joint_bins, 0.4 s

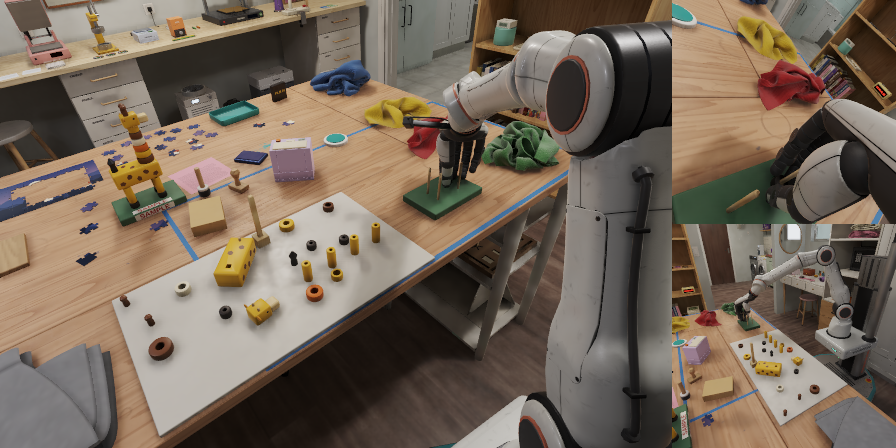R joints 30 20 98 -31 29 25, 645 -353 45, 3 -4 -100, 71 -70 5, 12, tips 21 47 177, 30 79 178, 5 80 178, -18 74 173, -39 77 155. Torso joints 286. Base. Camera 36 286 586, 69 -36 -63, -50 -86 -7

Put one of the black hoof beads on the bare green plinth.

128 128 128 128 128 128 30 128 115 131 129 134 130 127 135 131 128 129 128 128 130 128 128 128 128 128
